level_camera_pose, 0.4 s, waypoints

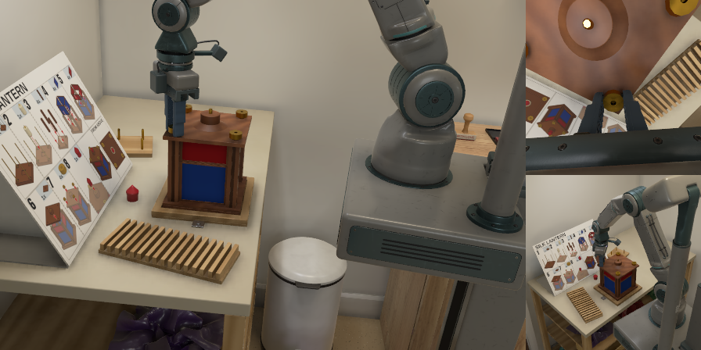R -138 431 1058, 0 100 0, 53 0 -85, 23. Base. Camera 619, 4 44 90, 100 -8 0
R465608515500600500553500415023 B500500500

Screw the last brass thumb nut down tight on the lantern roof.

R465607515500600500532500405000
